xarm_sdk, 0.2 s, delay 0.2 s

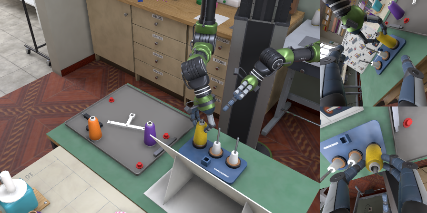R 492 -121 944, -2 -1 -100, -56 -83 2, 34, tips 0 -25 145, 12 25 146, -12 26 146. L 376 -33 998, 87 -41 -28, -42 -30 -86, 126, tips 0 75 145, 12 -74 147, -12 -74 147. Base. Camera 1405 45 1787, -73 -27 -63, -35 94 0
right.set_servo_cartesian([491.8, -120.9, 943.6, 178.6, 0.8, -34.3])
right.set_gripper_position(226)
right.move_thumb(0.0, -25.4, 144.8)
right.move_index(11.5, 24.5, 146.3)
right.move_middle(-11.5, 25.9, 146.5)
left.set_servo_cartesian([376.0, -32.7, 998.3, -108.3, -25.4, -107.0])
left.set_gripper_position(850)
left.move_thumb(0.0, 75.2, 145.4)
left.move_index(11.5, -74.0, 146.6)
left.move_middle(-11.5, -74.0, 146.6)
base.move(0.0, 0.0, 0.0)

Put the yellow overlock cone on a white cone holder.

right.set_servo_cartesian([495.5, -135.9, 969.4, 178.6, 0.8, -37.1])
right.set_gripper_position(330)
right.move_thumb(0.0, -35.0, 144.8)
right.move_index(11.5, 35.1, 146.3)
right.move_middle(-11.5, 34.4, 146.5)
left.move_index(11.5, -74.1, 146.5)
left.move_middle(-11.5, -74.1, 146.5)
base.move(0.1, 0.0, 0.0)
